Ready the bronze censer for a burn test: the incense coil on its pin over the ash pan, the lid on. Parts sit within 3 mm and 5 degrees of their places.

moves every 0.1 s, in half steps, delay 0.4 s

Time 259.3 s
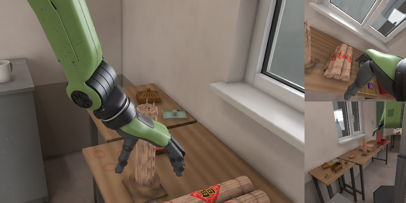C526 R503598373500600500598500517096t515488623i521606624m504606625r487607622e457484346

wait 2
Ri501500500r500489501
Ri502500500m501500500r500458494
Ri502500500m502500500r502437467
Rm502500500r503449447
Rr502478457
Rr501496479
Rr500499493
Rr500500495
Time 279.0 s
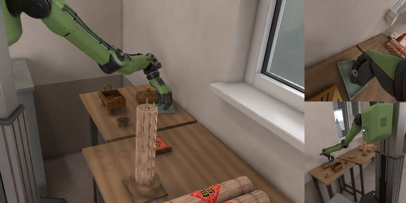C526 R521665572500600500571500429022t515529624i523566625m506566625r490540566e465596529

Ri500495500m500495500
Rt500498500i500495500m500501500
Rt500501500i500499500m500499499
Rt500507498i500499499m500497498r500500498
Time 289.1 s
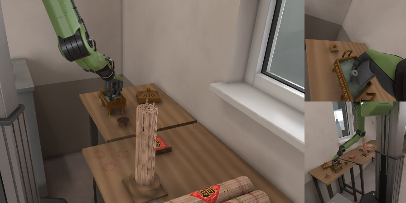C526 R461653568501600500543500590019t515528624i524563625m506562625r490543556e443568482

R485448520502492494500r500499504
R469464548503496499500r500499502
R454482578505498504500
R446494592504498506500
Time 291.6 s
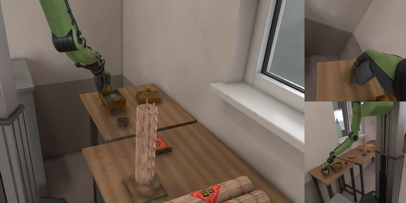C526 R442661600500600500529500596018t515531624i523565625m506565625r490540565e428572516

Rt500502501i500496501m500496501r500500501
Rt500501501i500495500m500496500
Rt500504500i500493499m500495499
Rt500505500i500493500m500495500
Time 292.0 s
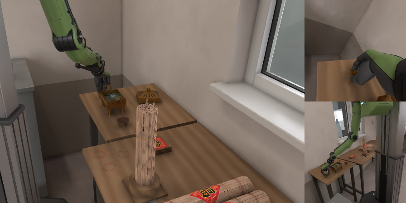C526 R442662600500600500529500596015t515533624i524563625m506563625r490540565e427572516

Rt499500500i500499500m500496500
Rt500502499i500498499m501500500
Rt501507498i499497498m500499499r500500499
Rt501510497i499495498m500498498r500500497
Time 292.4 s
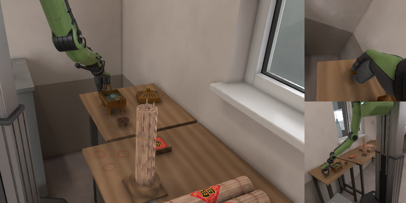C526 R442662600500600500529500596008t515535625i524558626m506559625r490540566e427572516

Rt501507498i499496499
Rr500500497
Rr500500497
hold
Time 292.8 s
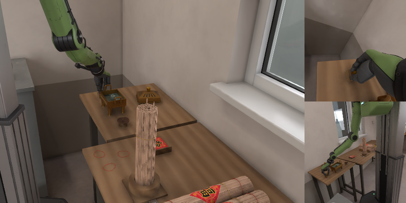C526 R442662600500600500529500596006t515535625i524556626m507557625r490540566e427572516

Rt501507498r500500497
Rm500497499r500501498
R500498500i499496498r500501498
R500488500r500501498
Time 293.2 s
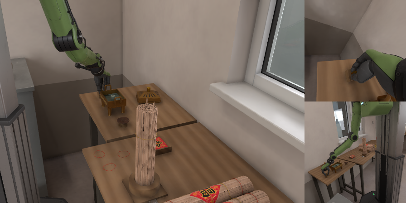C526 R442662600500600500529500596005t515536624i524556626m506557625r490540562e427572516

R500478500t501508498r500501498
R500470500i499495499
R500466500
R500464500502502501500
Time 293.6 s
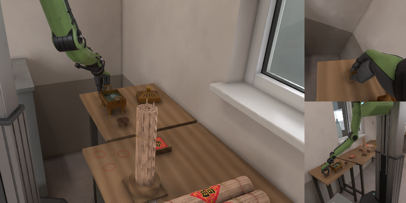C526 R442661600500600500529500596005t515536624i524556626m506557625r490541559e427572516

R499462502
R498454499502502501500
R502442496502504501500
R513432475503506499500
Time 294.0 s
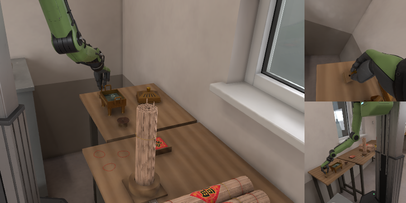C526 R442655600500600500530500595005t515537624i524556626m506557625r490542557e428573512

R527430451503508497500
R540452426499510497500t502508497m499496498r500501499
R550478413497512497500i498495498
R554494408497508497500
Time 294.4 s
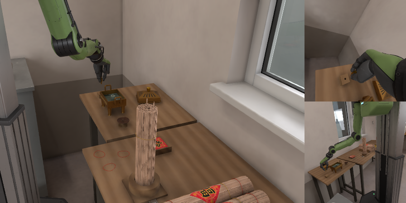C526 R443644599500600502533498595005t515537624i524556626m506557625r490542557e430573506

R551502409500506496500
R544522425498504499500
R534540445497504501500
R519546471498504504500
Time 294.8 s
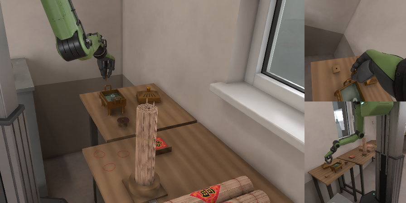C526 R452635582502600502539498592004t515537624i524556626m506557625r490543556e439571489

R506540492498504504500
R500522500499504502500
R499506502
hold
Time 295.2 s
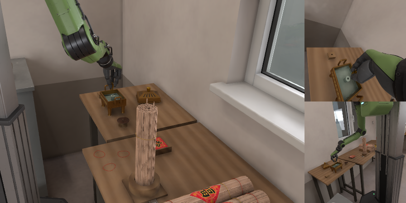C526 R461640567503600501542498591004t515537624i524556626m505556624r490543556e448565477

hold
R500500500502500501500
R500502500507500503500
R501506498511500505500
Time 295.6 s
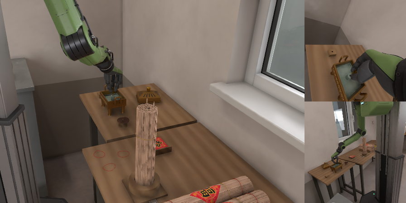C526 R461645567501600500544499590004t515537624i524556626m505556624r490543556e446565478

R501508498
R500508500
R499510502502498501500
R499510502t500508498i499494498
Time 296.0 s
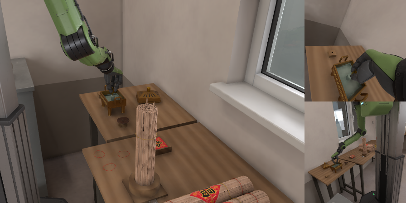C526 R461645567500600504544497590004t515537624i524556626m505556624r490543556e446565477

R500510500
R500510500
R500510500
R500508500
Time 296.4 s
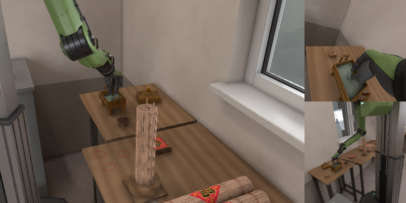C526 R461647567499600506544495590004t515537624i524556626m505556624r490543556e446565477

R500506500
hold
hold
Rt501506498i499496498m500498499
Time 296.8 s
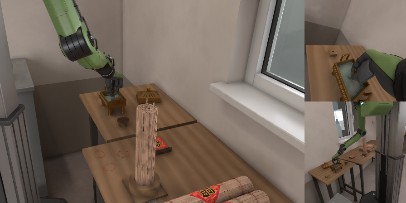C526 R461649567498600507543495590004t515537624i524555626m505556625r490543556e445566478

Rt500502500i500499500m500499500
Rt500499500i500501500m500501500
Rt500498500i500502500m500502500
Rt500497500i500503500m500504500
Rt500496500i500504500m500504500
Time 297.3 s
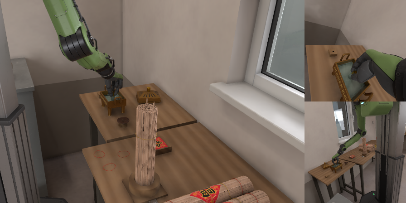C526 R461650567498600507543495590004t515537624i524556626m505557625r490543556e445566479

hold
Ri500504500r500498504
R499496502r500499505
R500484500503498499500t501500500m501501501r500499505
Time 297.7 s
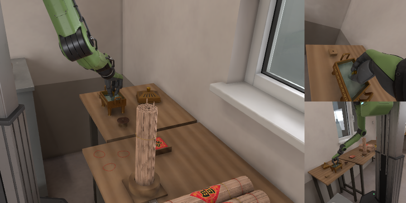C526 R461650567498600506544495590010t514534624i524558626m505560625r490543556e445566479

R501470498504496500500t501497500i499503500m501504501r500499505
R501456492505494498500t501488500i499511500m501512501r500499504
R505450483505492498500t500480500i500519500m500519500r500499504
R518464453500492496500t500477500i500522500m500522500
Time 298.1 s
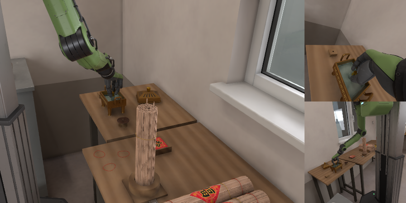C526 R461649568498600507543495590016t514531624i524563626m505562625r490542560e445566479

R533480423493492495500t500484500
R539492408491492496500
R539500408492490499500
R539508408491490501500
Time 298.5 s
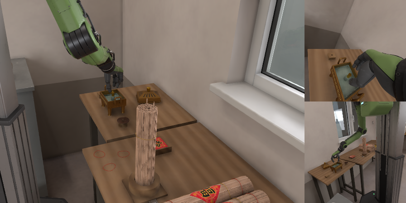C526 R462640565500599510539491592045t515517625i524577626m506577626r490541565e450562473

R537516413491490501500
R530534430493498501500
R521548450496504500500
R511548474497508501500
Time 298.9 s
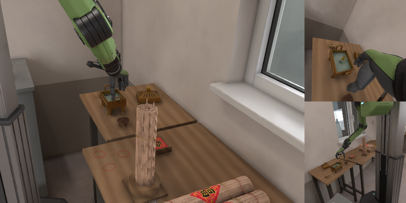C526 R470639545501600504532496595068t515505625i524588626m506588626r490540566e461549462

R503538493502508501500
R498520499
R500506500
hold
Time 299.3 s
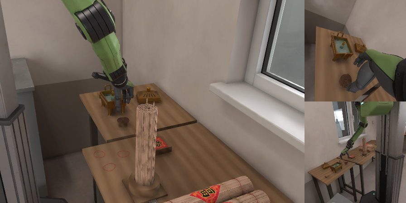C526 R476647531501600499532500595068t515505625i524588626m506588626r490540566e463545458

R500500500
hold
R497510501e500510500
R498524499e500524500
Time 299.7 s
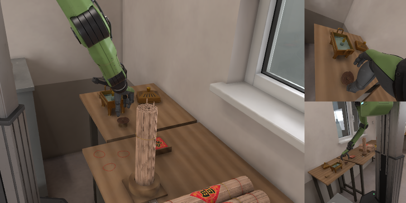C526 R476651531500600500534500594068t515505625i524588626m506588626r490540566e460548459

R500530500e503532499
R502526501500500500500e504526500
hold
hold
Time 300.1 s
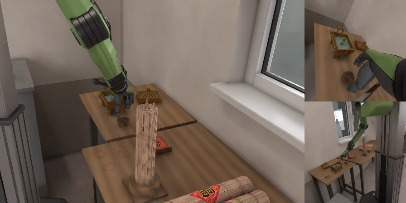C526 R476652531500600500534500594068t515505625i524588626m506588626r490540566e460549459

hold
hold
hold
R500510500500502500500
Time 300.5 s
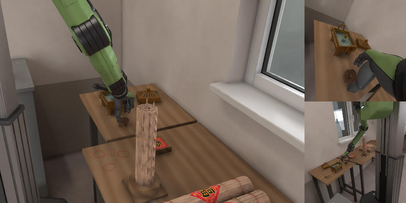C526 R476657531500600500534500594068t515505625i524588626m506588626r490540566e460555459

R500522500500504500500t500503500i500498500m500496500
R500526500500506500500t500504500i500497500m500495500
R499524502t500504500
R499518502500504500500t500503500i500497500
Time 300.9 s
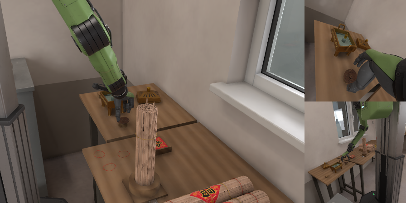C526 R476657531500600500534500594068t515505625i524588626m506588626r490540566e460554459

R499512502t500502500i500500499m500498500
Rt500506500i500498500m500496499r500500497
R500502500t500501500i500500499m500499500r500499500
Rt500505499i500497500m500497499r500500499
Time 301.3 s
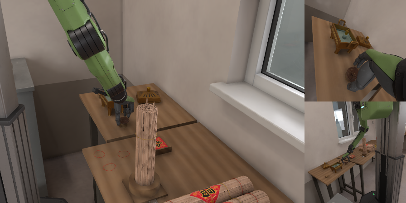C526 R476662531500600500537500593061t515509625i524585626m506584626r490540566e456558461

Rt500504500i500495500m500495500r500500502
Ri500495500
Rt500499500i500495500m500501500
Ri500495500
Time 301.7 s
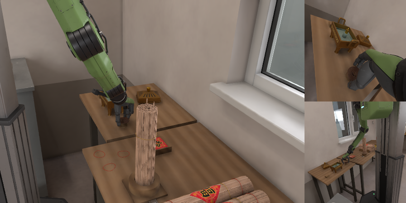C526 R476663531500600500538500592055t515512625i523584625m506581625r490540565e455560462

Rt500501500i500500501m500499500
Rt500507500i500499500m500496500r500500498
Rt500510499m500495499r500500497
Ri500496499m500495499
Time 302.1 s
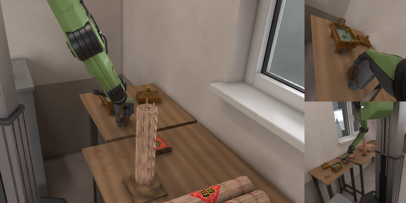C526 R476663531500600500538500592051t515513625i524578625m506580625r490540566e455560462

Rr500500497
Rr500500497
hold
Rr500500497
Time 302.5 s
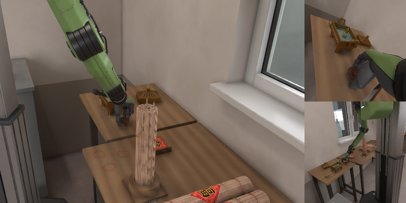C526 R476663531500600500538500592049t515515624i524579626m506579625r490540564e455560462

R500498500
R500484500500498500500
R500466500498496499500t501507500r500501498
R499442502496494498500
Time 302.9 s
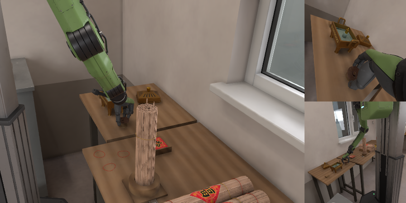C526 R476663531500600500538500592049t515514624i524578625m506578625r490540561e455560462

R496422509496492498500
R487412527496492498500
R477414549499494497500
R466432570503502497500
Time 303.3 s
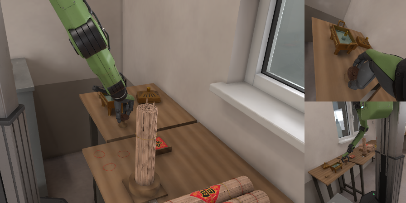C526 R476658531500600499536501593049t515514624i524578625m506578625r490541558e458557460

R460456585508510497500
R457478597510516498500
R458494600509516499500
R463512593506514502500
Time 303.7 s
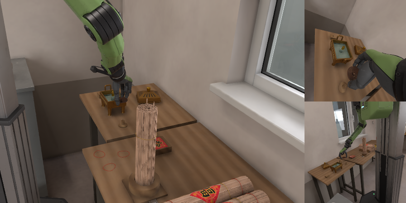C526 R473640539502600498532502595049t515514625i524578625m506578625r490541558e469545459

R469526578501510503500
R482534549495508502500
R494534519493506501500
R499522502496502500500
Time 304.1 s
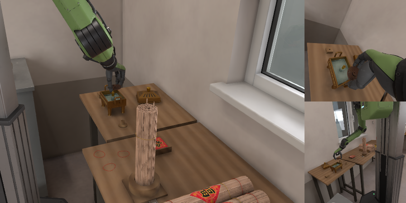C526 R464636559503600503542496591049t515514625i524578625m506578625r490541558e461558466

hold
hold
R500500500
hold
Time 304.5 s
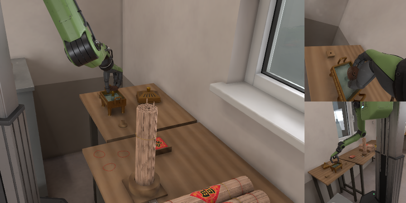C526 R461643568501600499547500588049t515514625i524578625m506578625r490541558e449569476

R502504501
R503506499498502499500
R503508499
R500510500500500500500
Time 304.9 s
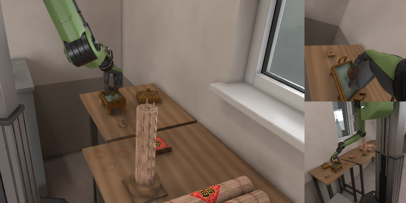C526 R461644568501600499547500588049t515514625i524578625m506578625r490541558e449570477

R499510502500498500500
R499510502
R500510500
R500510500500498500500
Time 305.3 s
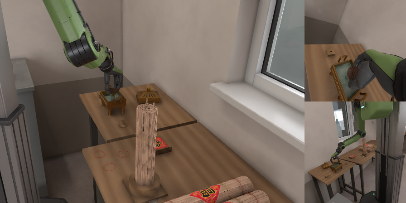C526 R461645568501600498547501588049t515514625i524578625m506578625r490541558e448570477

hold
R498502499
hold
hold
